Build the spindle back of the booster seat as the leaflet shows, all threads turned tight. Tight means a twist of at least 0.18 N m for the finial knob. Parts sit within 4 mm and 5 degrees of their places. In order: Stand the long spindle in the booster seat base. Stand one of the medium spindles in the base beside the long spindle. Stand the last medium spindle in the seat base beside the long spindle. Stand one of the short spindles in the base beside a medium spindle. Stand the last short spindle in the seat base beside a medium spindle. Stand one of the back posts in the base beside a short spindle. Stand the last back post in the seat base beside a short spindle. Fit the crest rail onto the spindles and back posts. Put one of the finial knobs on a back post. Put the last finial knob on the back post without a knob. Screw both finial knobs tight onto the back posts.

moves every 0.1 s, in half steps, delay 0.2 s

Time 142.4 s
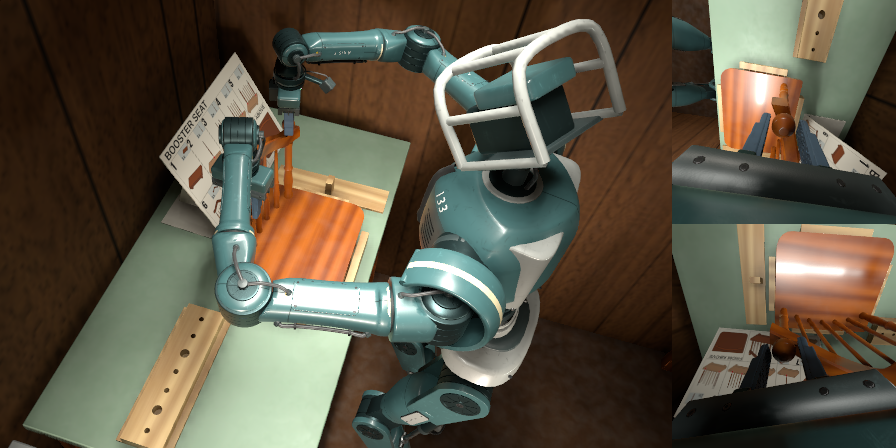C552 R489748516500600500509500400037e559706539 L470748452500600500403500525033e478707378

hold
R500500500500500500493 L500500500500500500494
R500500500500500500504
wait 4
R500500500500550500500 L502500500500550500500
R500500500500600500500e502492500 L502500500500600500500
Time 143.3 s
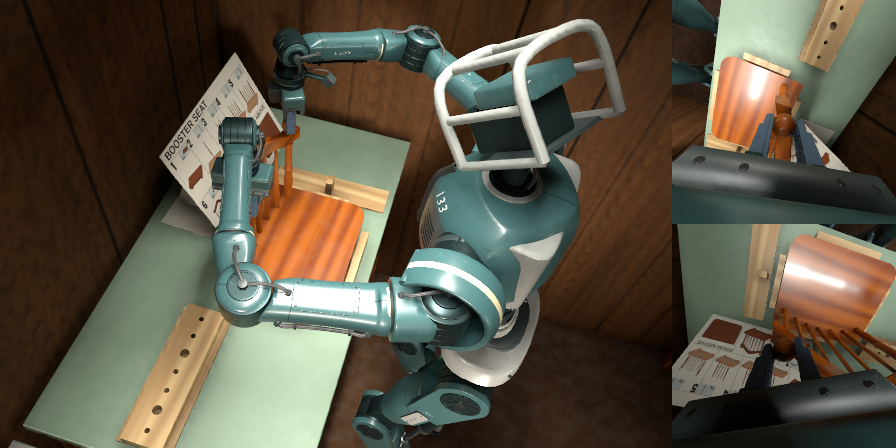C552 R489748517500600500520500402029e559706539 L470748452500600500401500514028e478707378

R500500500500616500500 L500500500500616500500e500490498
R500500500500618502500 L500500500500618500500
R500500500500620502500 L500500500500620500500
R500500500498620502500 L500500500500620502500
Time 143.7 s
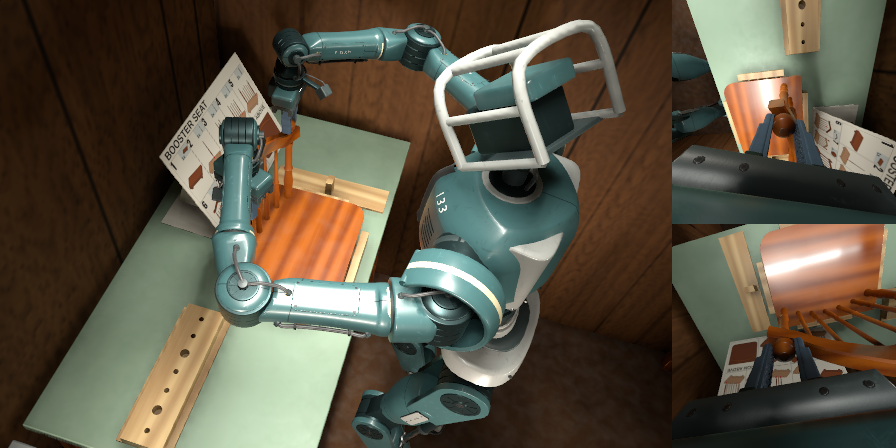C552 R489748517500600500462500407029e560705539 L470748452500600500425500567028e478706378

R498500500498618502500 L500500500500618502500
R498500500498618502500 L500500500500618500500
R500500500500618502500 L500500500500618500500
R500500500500618502500 L500500500500618500500
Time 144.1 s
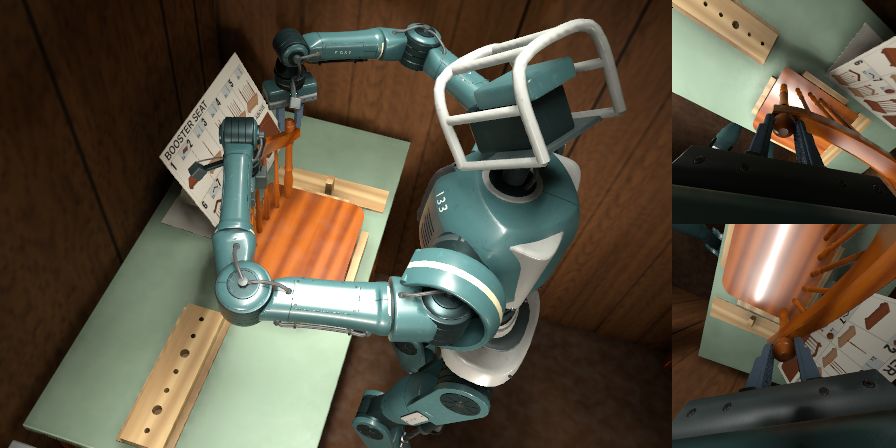C552 R489748517500600500404500472029e560705539 L470748452500600500506500600028e478706378

R500500500500618502500 L500500500502618500500
R500500500500618502500 L500500500502616500500
R500500500500618502500 L500500500502618500500
R500500500500618502500 L500500500500620500500
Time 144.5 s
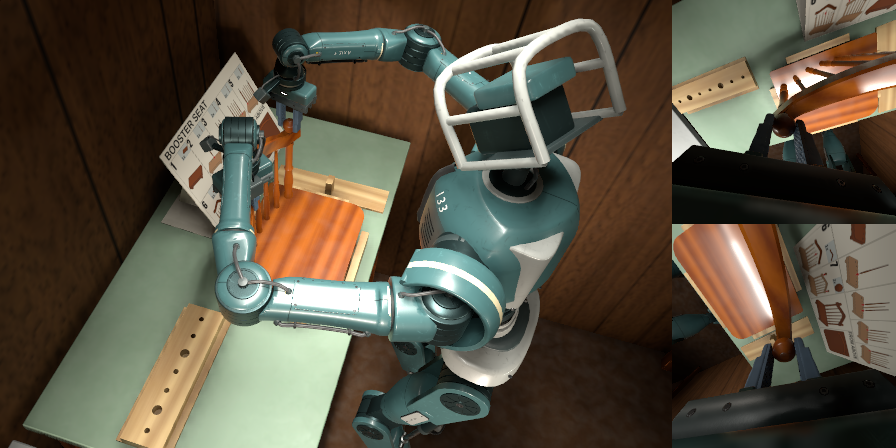C552 R489748516500600500418500558029e559705539 L470748452500600500582500558028e478706378

R500500500500616502500 L500500500500618500500
R500500500500620502500 L500500500500620500500
R500500500498620502500 L500500500502620500500
R500500500498620500500 L500500500502618500500
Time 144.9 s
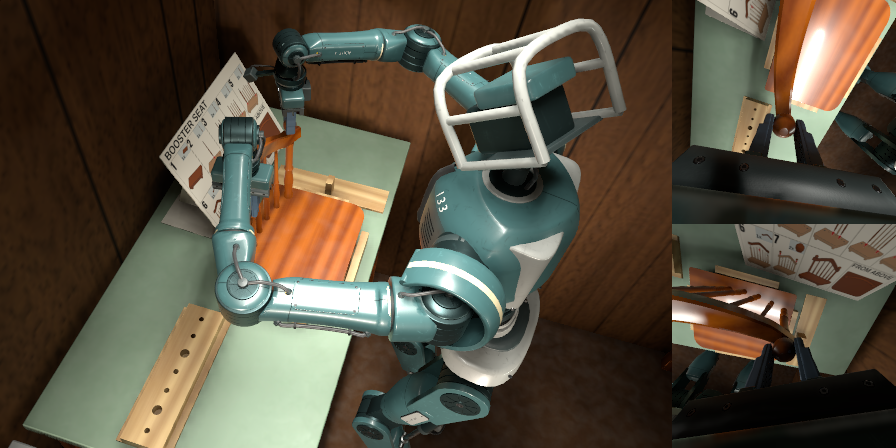C552 R489748516500600500493500600029e559706539 L470748452500600500596500473028e478707378

R498500500498618500500 L500500500500618502500
R498500500500618500500 L500500500500618502500
R500500498500618502500 L500500500502618500500
R500500500500618502500 L498500500502618500500
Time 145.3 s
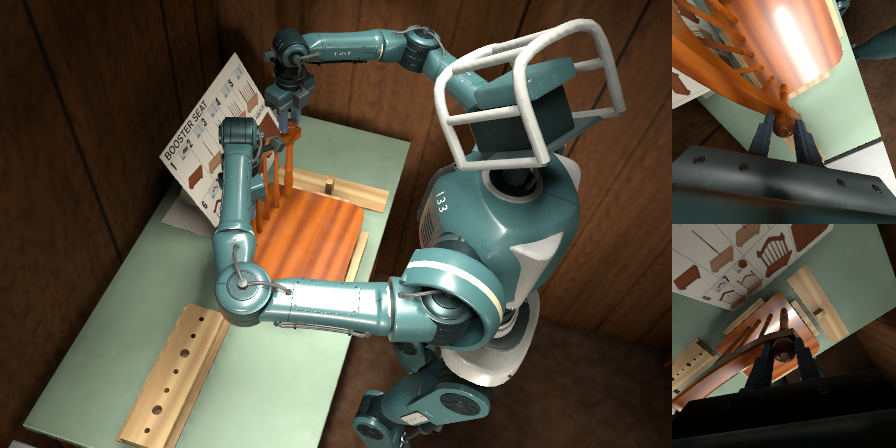C552 R489748517500600500575500567029e559706539 L470748452500600500538500407028e478707378

R500500500498618502500 L500500500500618500500
R500500500498620502500 L500500502500618500500
R500500500500620502500 L500500500502620500500
R498500500500610502510 L500500500502612500510
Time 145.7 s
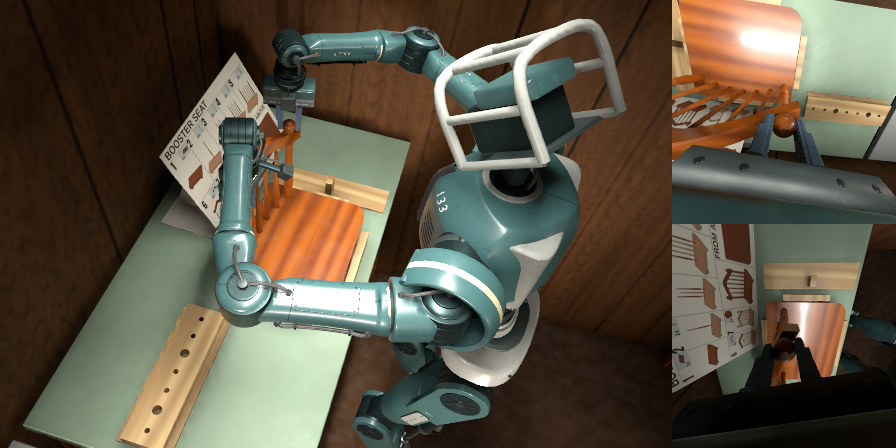C552 R489748517500600500599500484029e559707539 L470748452500600500452500412028e478707378

R498500500500568500509 L500500500500568500500
R500500500500526500500 L500500502500524500500
hold
L500500500
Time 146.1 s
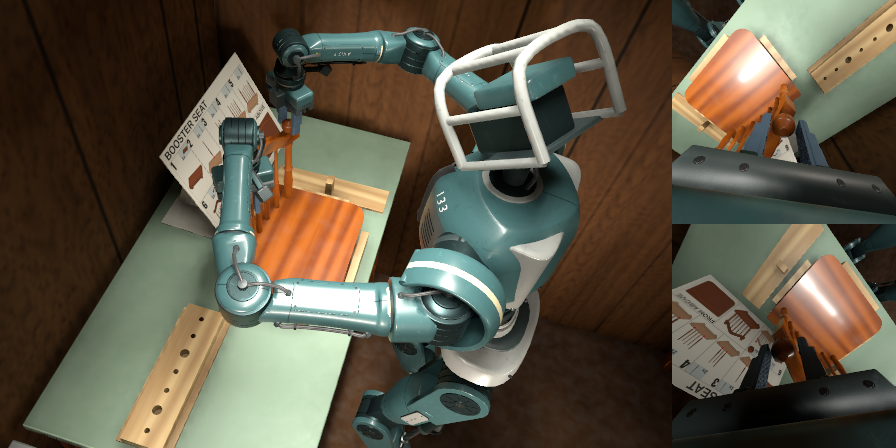C552 R489748516500600500562500422039e559707539 L470748452500600500405500467038e478707378

L500500498500500500500
hold
L500500500
hold
hold
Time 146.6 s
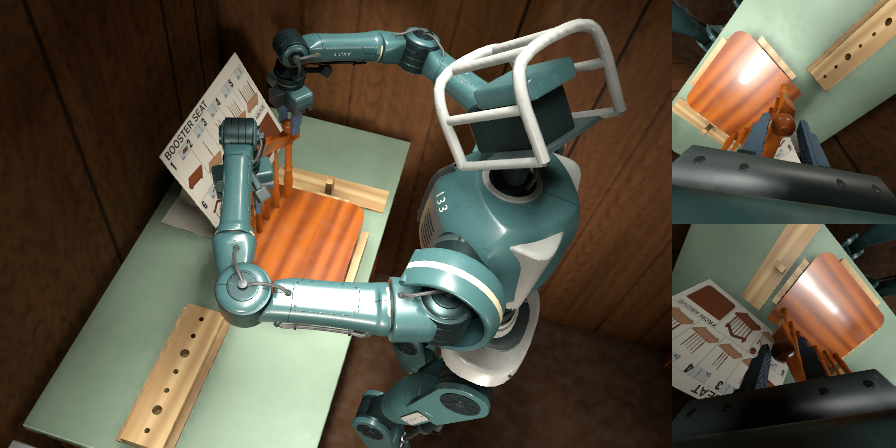C552 R489748517500600500561500420038e559707539 L470748452500600500405500469038e478707378

hold
R500500500500450500500 L500500500500452500500
R500500500500402500500 L500500500500402500500
R500500500500386500500 L500500500500386500500
R500500500502386500500 L500500500500386500500e500494498
R500500500502384500500 L500500500500386500500
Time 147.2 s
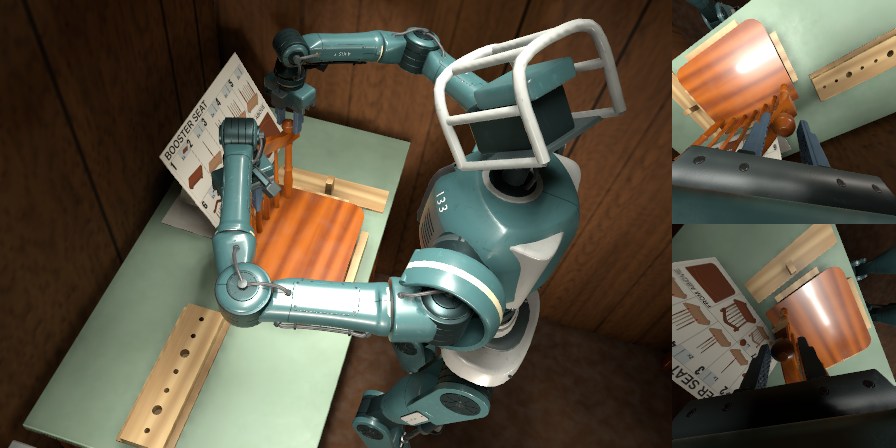C552 R489748517500600500585500447038e559707539 L470748452500600500422500437038e478707378

R500500500500384498500 L500500500500384500500
R500500500500384498500 L500502500500384498500
R500500500502384500500 L500500500500384498500
R500500500502384500500 L500500500500384500500
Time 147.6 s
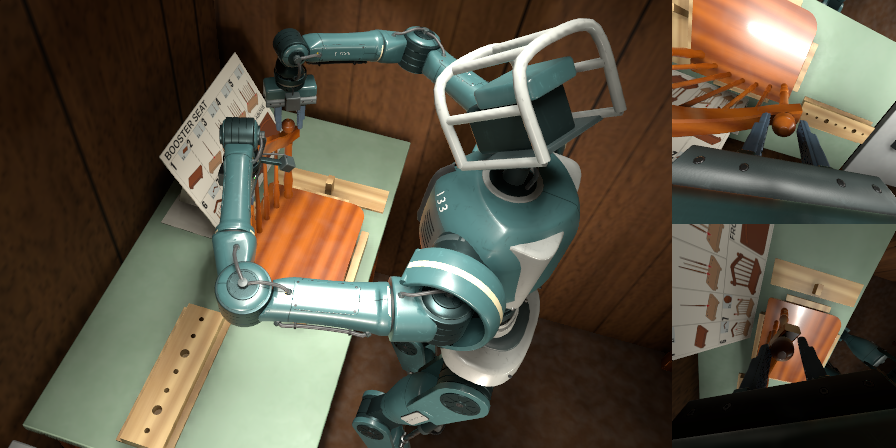C552 R489748517500600500595500531038e559707539 L470748452500600500497500400038e478707378

R500500500500382500500 L500500500500384500500
R500500500500382500500 L500500500500384500500
R500500500500386500500 L500500500500386500500
R500500500502384498500 L500500500500384500500
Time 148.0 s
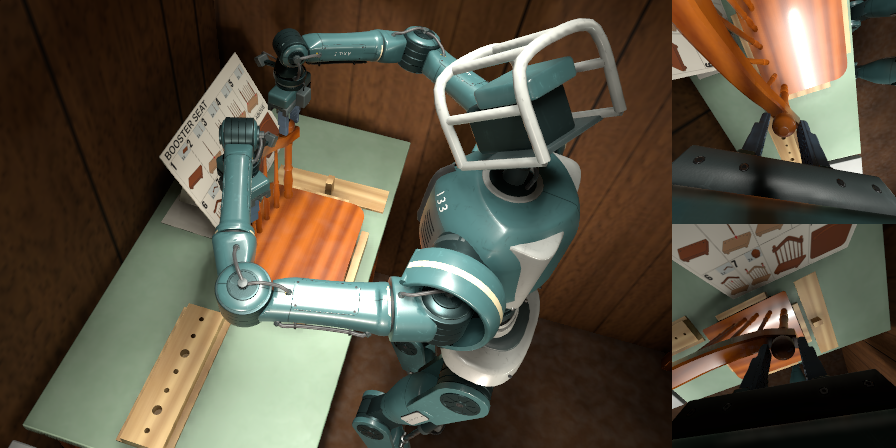C552 R489748516500600500536500593038e559706539 L470748452500600500575500434038e478707378

R500500500502384500500 L500500500500386500500
R500500500500384500500 L500500500500386500500
R500500500500384498500 L500500500500384500500
R500500500500386498500 L500500500500386500500
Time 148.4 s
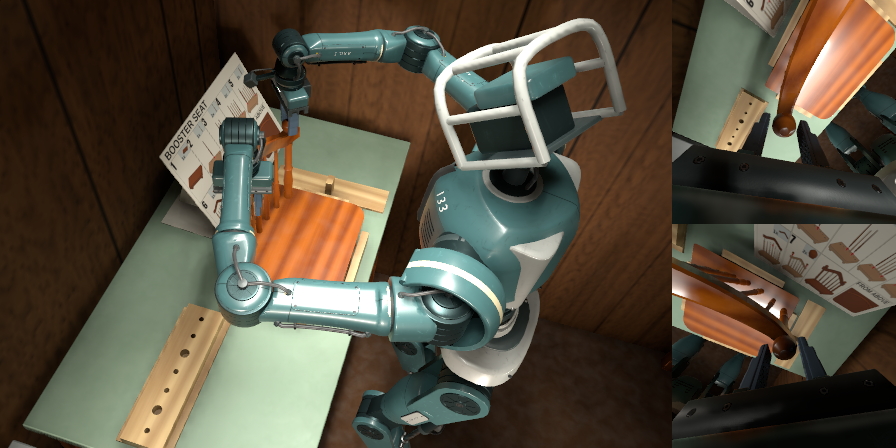C552 R489748517500600501451499587038e559706539 L470748452500600500599500515038e478707378

R500500500500384500500 L500500500500384500500
R500500500500384500500 L500500500500384500500e500494498
R500500500502394500462 L500500500500394500462
R500500500502432500500 L500500500500432500500
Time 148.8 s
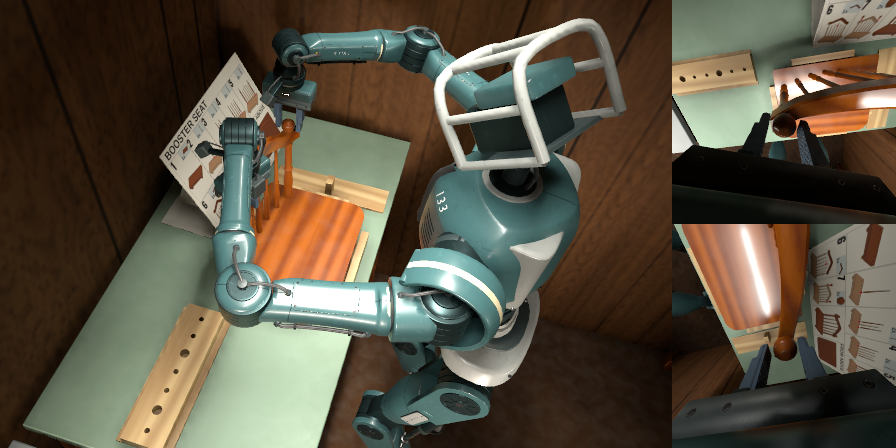C552 R489748517500600500402500518038e559706539 L470748452500600500551500586038e478707378

R500500500500476500500
R500500500 L500500500500496500500
hold
hold
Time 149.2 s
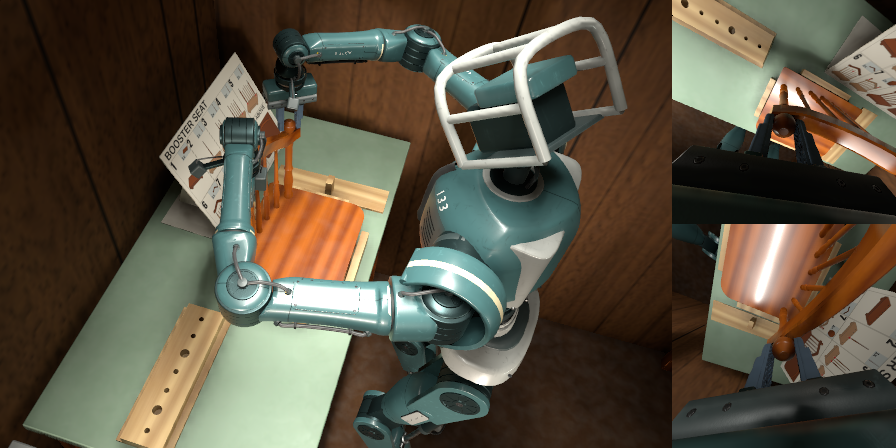C552 R489748517500600501406500466029e560706539 L470748452500600500503500600028e478706378

R500500500500548500500 L500500500500548500500
R500502500498596500500 L500500498500596500500
R500502502498614500500 L498500498500612500500
R502502502498616500500 L498500498500614500500
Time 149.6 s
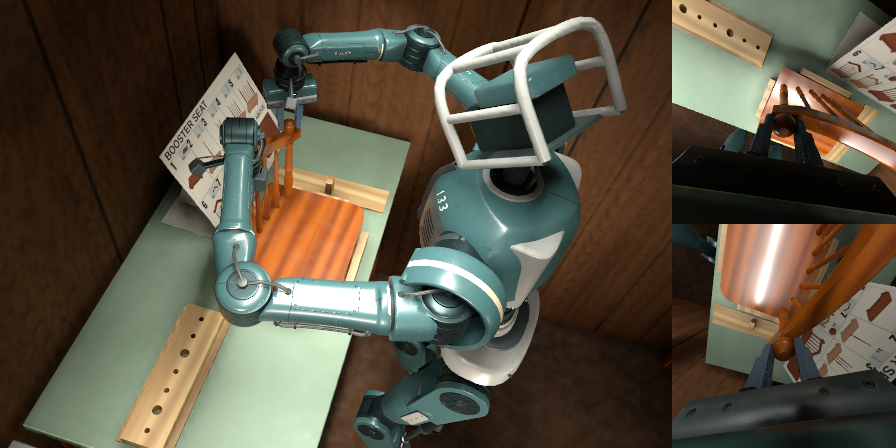C552 R489748517500600501402500481029e559706539 L470748452500600500516500599028e478706378

R502502502500614502500 L498500498500614500500
R502502502500616502500 L500500498500616500500
R500502502500614500500e502496500 L498500498500614500500
R500502502500614500500 L498500498500614502500
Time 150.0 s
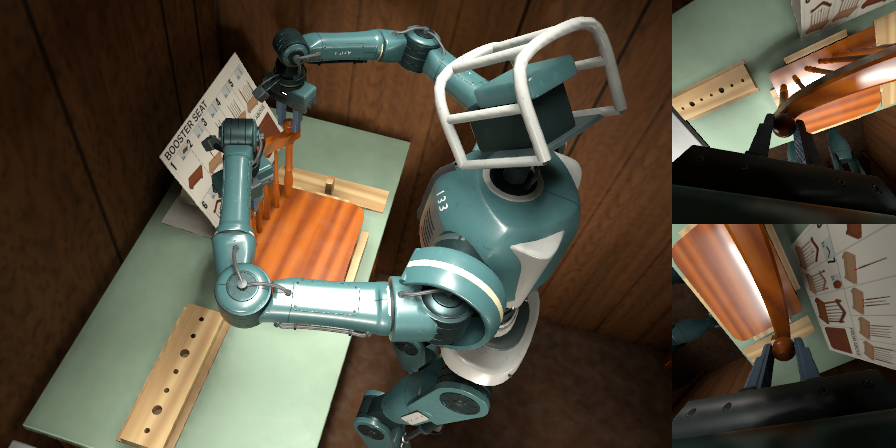C552 R489748517500600500421500562029e560706539 L470748452500600500585500552028e478707377

R500502502500614502500 L498500498500612502500
R500502502500614502500 L498500498500612502500
R500502502500614502500 L498500498500614502500
R500502502500616500500 L498500498500614502500
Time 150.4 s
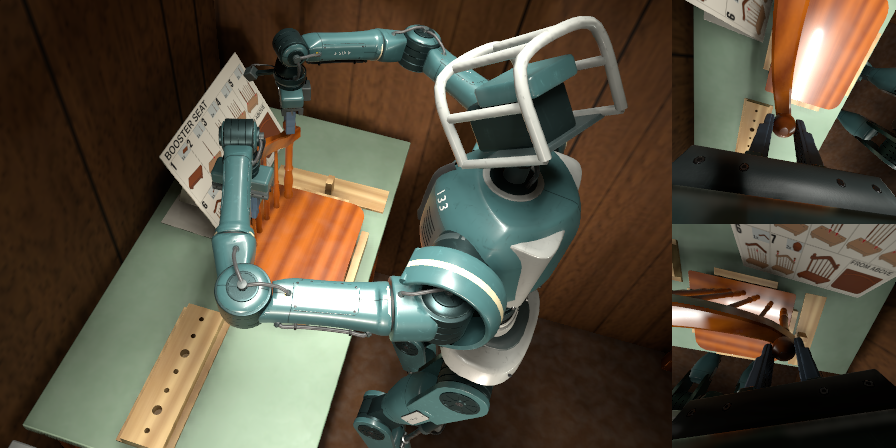C552 R489748517500600500496500600029e559706539 L470748451500600501595500469028e478707377

R500502502500616500500 L498500498500614502500
R500502502500608502500 L498500498500606502500
R500502502500568502500 L496500497500568500500
L496500497500526500500
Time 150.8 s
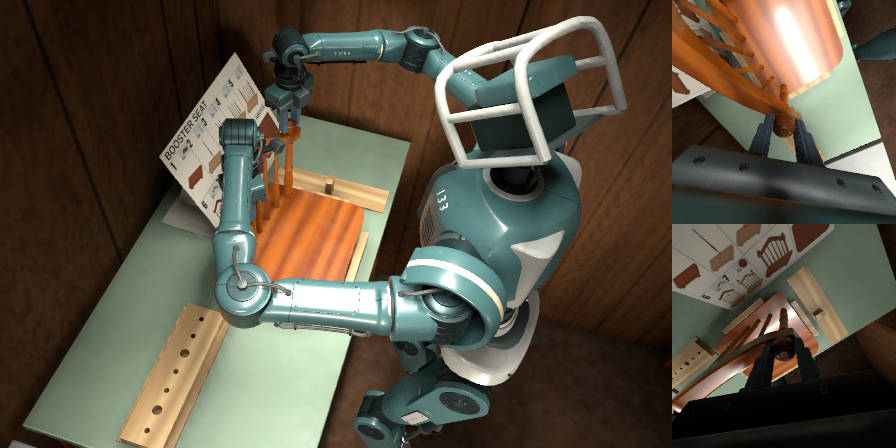C552 R489748517500600500573500568029e559706539 L470748451500600500539500408028e478707377

hold
hold
R500502502500516500500 L496500497500514502500
R500502502500528500500 L496500497500526502500
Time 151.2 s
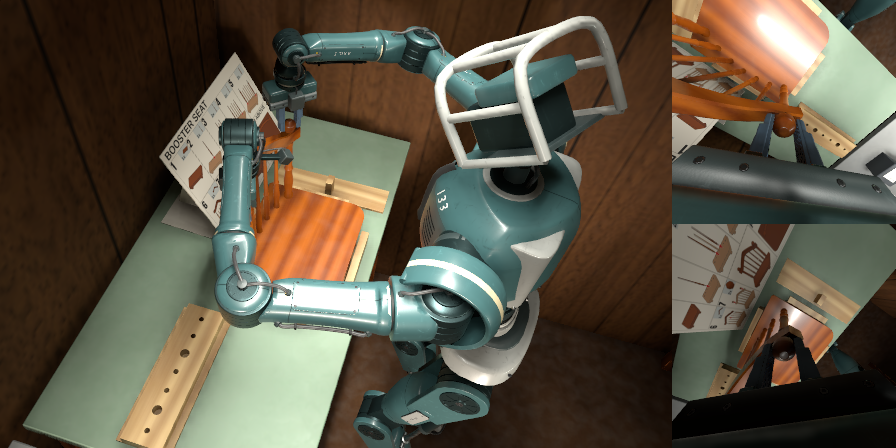C552 R489748517500600500590500544029e559707539 L470748451501600500511500401028e478707377

R500502502500530502500 L498500498500528502500
R502502500500530502500 L498500498500530500500
R502502500500532500500 L498500498500530500500
R500502502500530500500 L498500498500528500500
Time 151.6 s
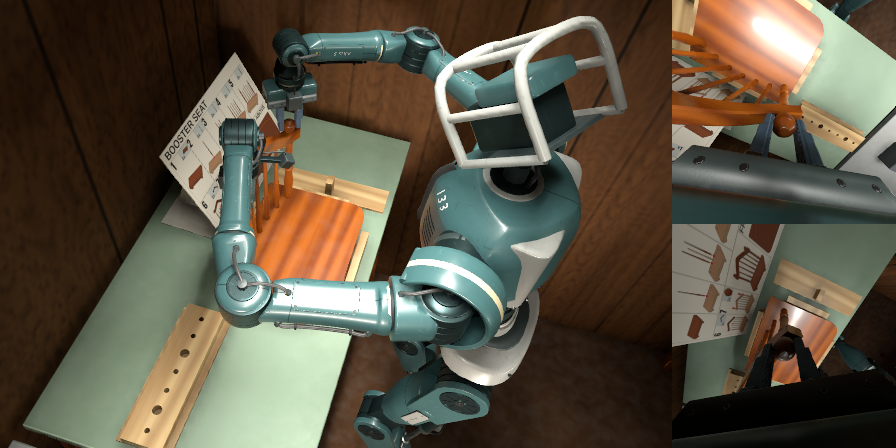C552 R489748517500600500595500531029e559707539 L470748451500600500497500400028e478707377

R500500502500518500500 L496500497500520502500
hold
R500500500500502500500 L498500498
hold
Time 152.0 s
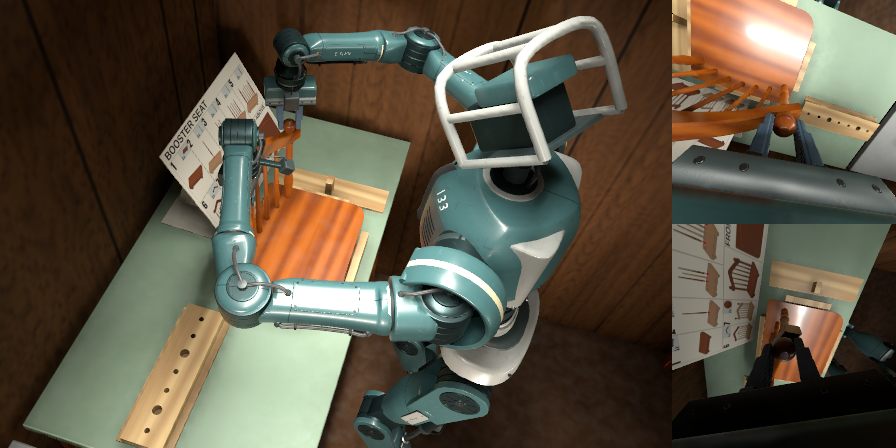C552 R489748517500600500599500513028e560707539 L470748452500600500479500402028e478707377

R500500500500504500500 L498500498500506500500
R500500500500516500500 L498500498500518500500
R500500500500528500500 L498500498500530500500
R500500500500534500500e502494500 L498500498500536502500e498500498
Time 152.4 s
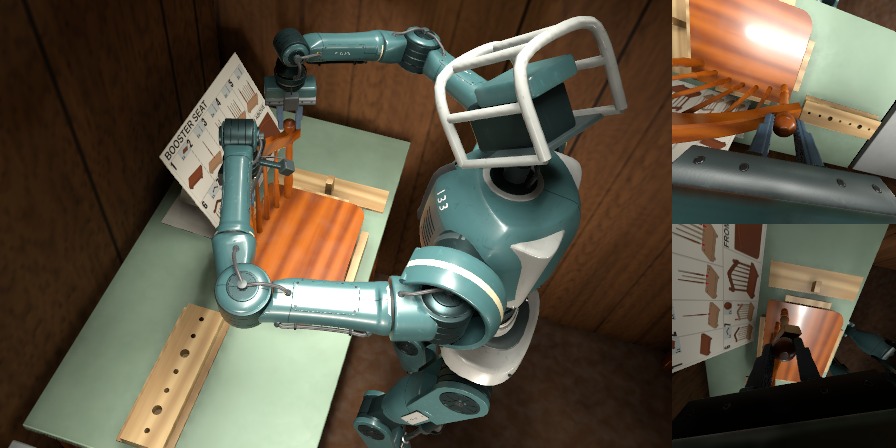C552 R489748517500600500600500510028e560707539 L470748452500600500476500403028e478707377

R500500498500534500500 L498500498500536502500
R500500500500524500500 L498500498498524500500
hold
L501500496
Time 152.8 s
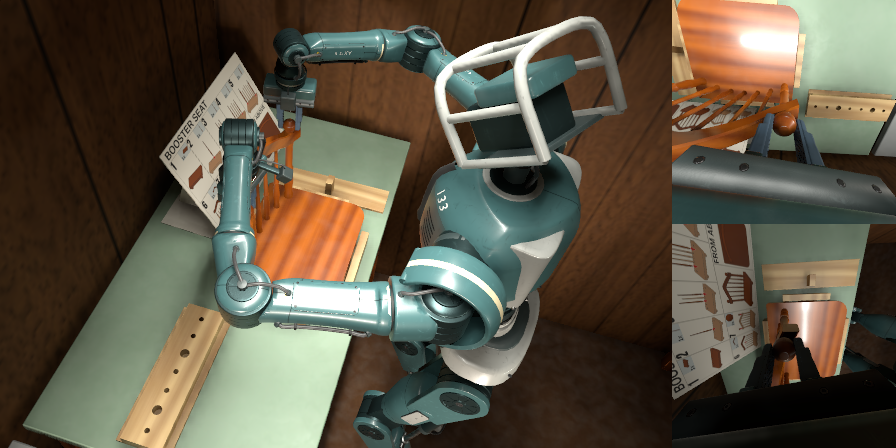C552 R489748517500600500599500489028e560706540 L470748452500600501455500410029e478707377

hold
L501500496500496500500
L501500496500458500500
L501500496500414500500
L498500498500394500500
L496500497498390500500
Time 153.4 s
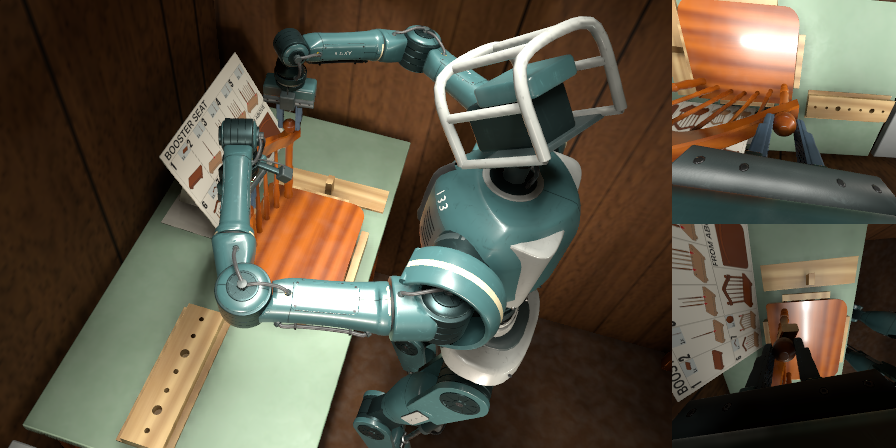C552 R489748517500600500599500487028e560706540 L470748451500600500464500407029e478707377

L496500497498386500500
L498498498498388500500
L498498498498390500500
L498498498498392500500
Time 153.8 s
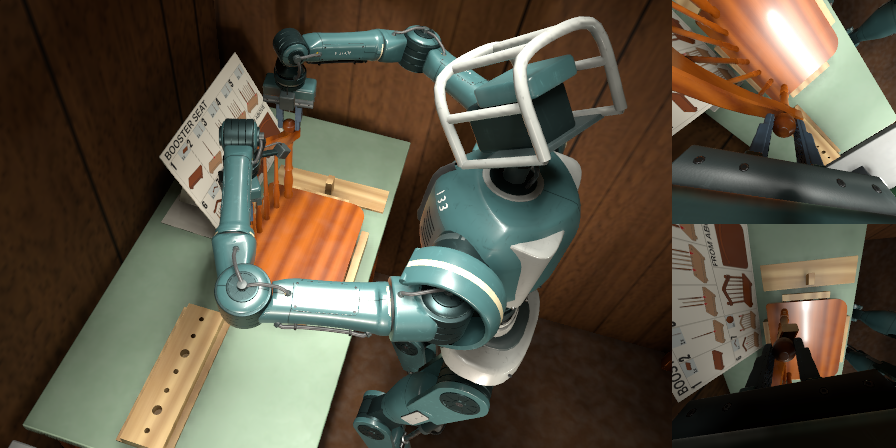C552 R489748517500600500599500487028e560706539 L470748452500600501540500409028e478707377

L498498498498392500500
L500498498498390500500
Re502500500 L500498498498392500500e500492498
L500498498500398500510
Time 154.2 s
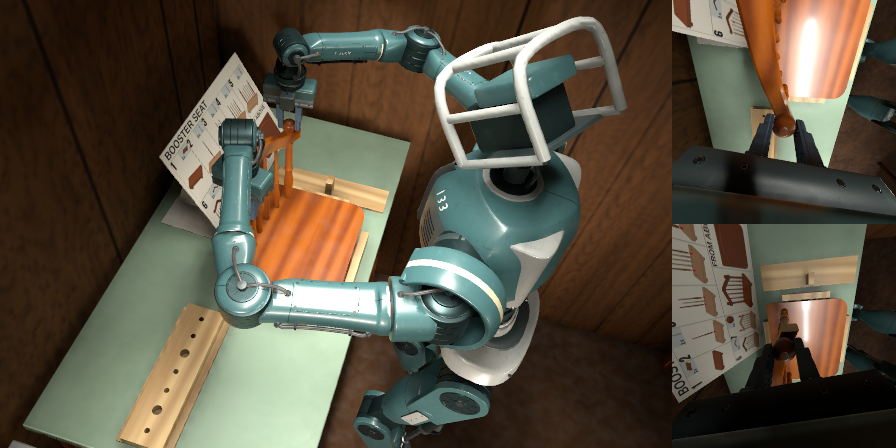C552 R489748517500600500599500486028e560706540 L470748452500600500594500466028e478707377

L500498498500436500500
hold
hold
hold
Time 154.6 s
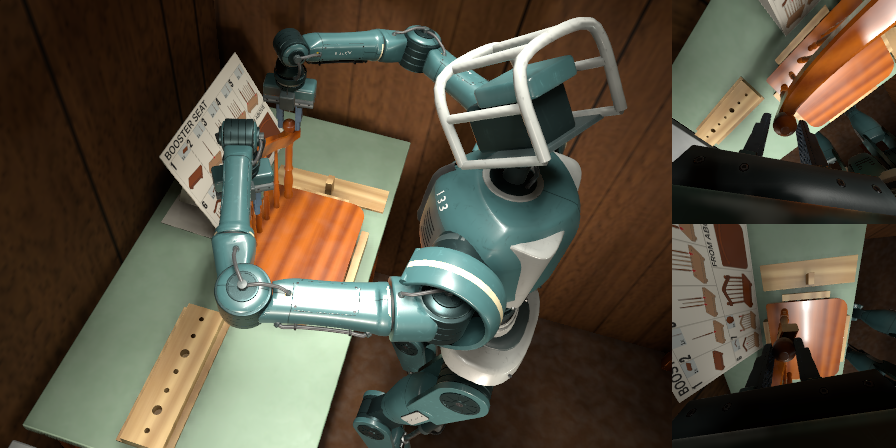C552 R489748517500600500599500486028e560706540 L470748451500600500595500532038e478706377

hold
L500502500500460500500
L500502500500422500500
L500500500500410498500
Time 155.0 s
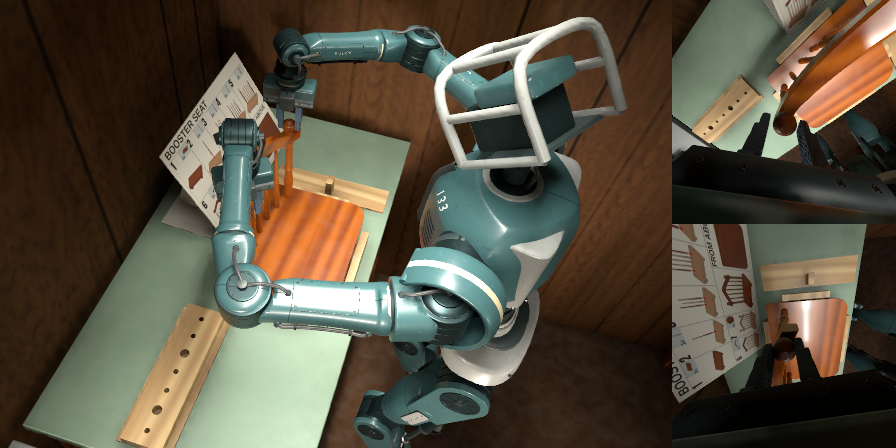C552 R489748517500600500599500486028e560706540 L470748451500600500593500537038e478706377

L500498500500414498462
R500500500 L500500500500446500500
L500500500500480500500
hold
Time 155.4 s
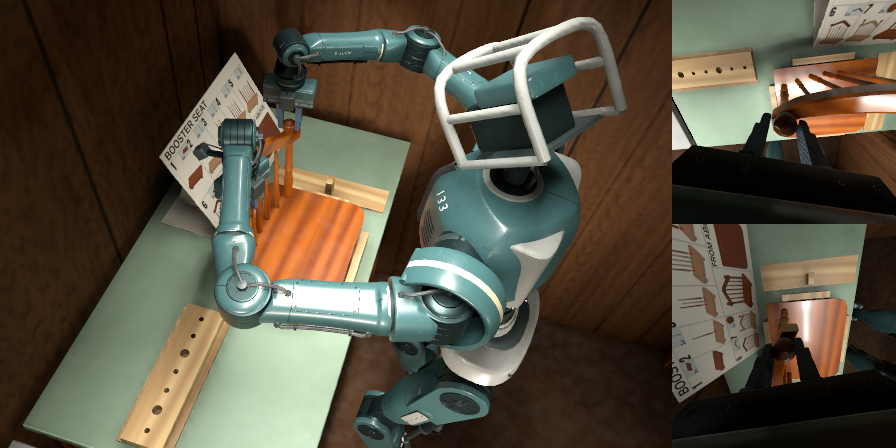C552 R489748517500600500599500486028e560706540 L470748451500600500553499585032e478707377

hold
hold
L500502498498548500500
L500502498498594502500
L498502498500610502500
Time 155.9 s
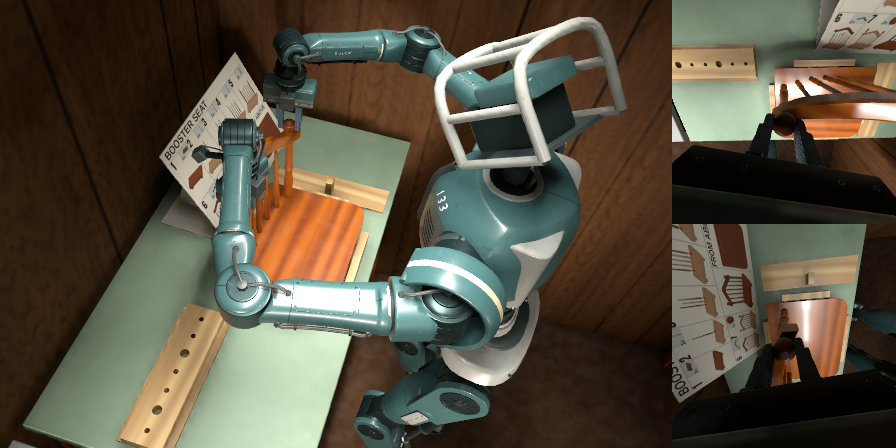C552 R489748517500600500599500486028e560706539 L470748451500600501550499587029e478707377

L498502498500610502500
L498502498500612502500
L498502498500610502500
L498502498500610502500
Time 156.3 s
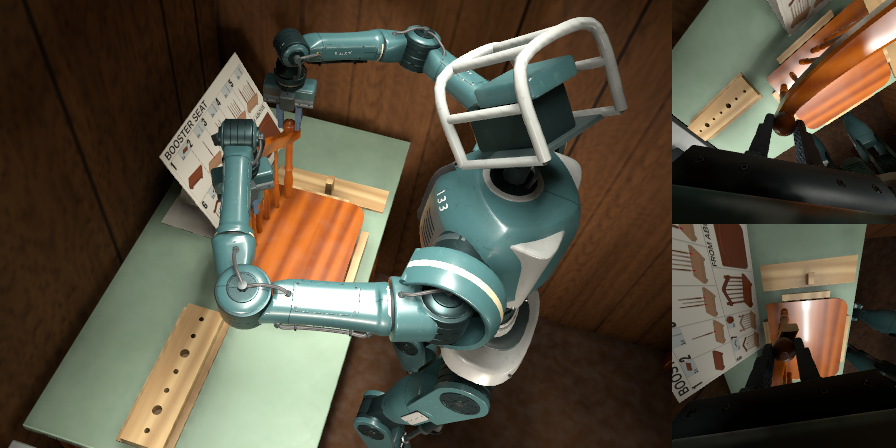C552 R489748517500600500599500486028e560706539 L470748451500600500596500527029e478707377

L498502498500612500500
L498502498500610500500
L498502498500606502500
L499502496500566502500
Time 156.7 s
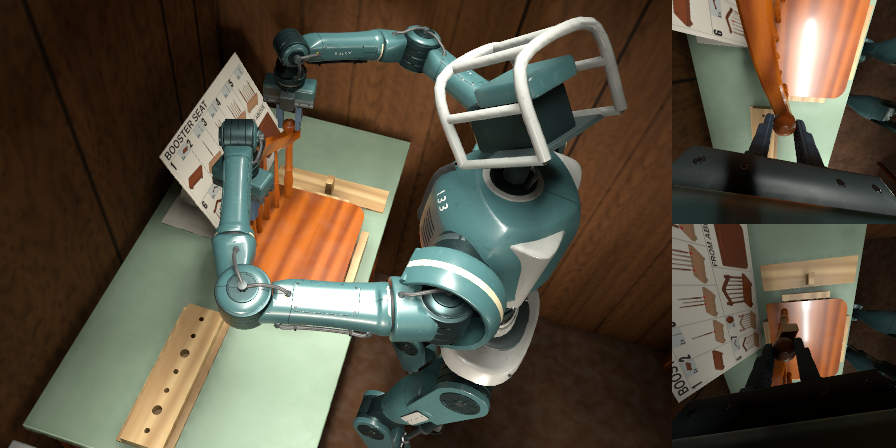C552 R489748517500600500599500487028e560706539 L470748451500600500586500448029e478707377

L500502498498528500500
hold
hold
L504502499498514500500
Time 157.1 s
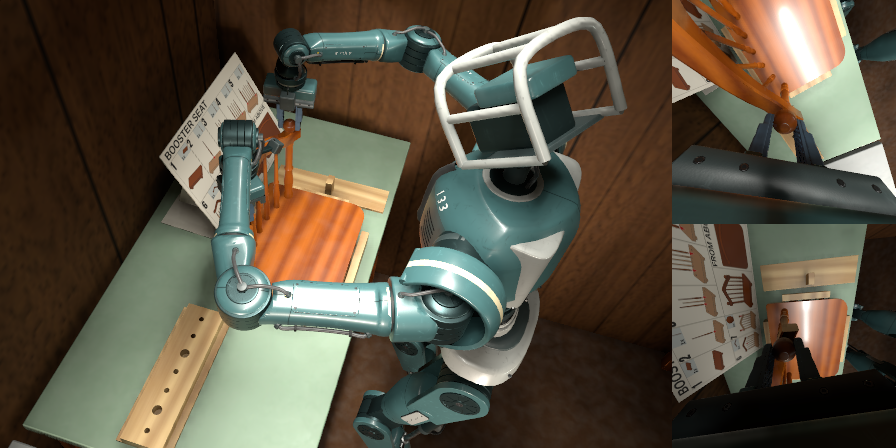C552 R490748517500600500599500487028e560706540 L469748451500600501550501414029e478707376

L504502499498526500500
L504502499500530500500
L502502498500530498500
L502502498498532498500
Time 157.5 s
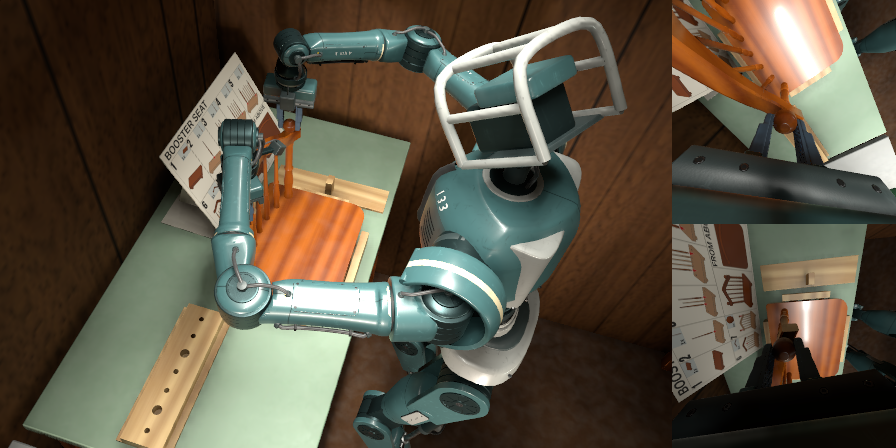C552 R490748517500600500599500487028e560706540 L469748451499600500542500409029e478707377

L504502499498532500500
L505502497498522500500
hold
hold
